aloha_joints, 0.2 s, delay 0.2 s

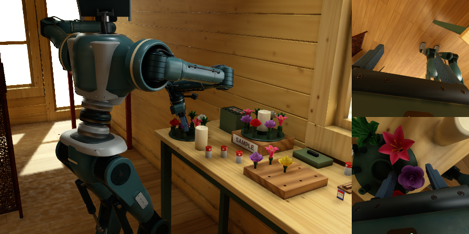R joints 78 20 -103 105 -117 91 -41, 407 -79 70, 18 -25 -95, -77 -64 2, 65. L joints -13 108 17 105 108 -88 20, 381 439 296, 0 0 -100, 0 -100 0, 110. Torso joints 416. Base. Camera -777 -1066 595, 71 63 -30, 67 -75 1
[-0.229, 1.893, 0.292, 1.833, 1.887, -1.538, 0.341, 1.00, 1.353, 0.349, -1.797, 1.828, -2.043, 1.589, -0.715, 0.59, 0.416, 0.000, 0.000, 0.000]

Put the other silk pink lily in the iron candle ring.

[-0.229, 1.893, 0.292, 1.833, 1.887, -1.538, 0.341, 1.00, 1.438, 0.381, -1.729, 1.904, -1.946, 1.667, -0.720, 0.59, 0.416, 0.000, 0.000, 0.000]
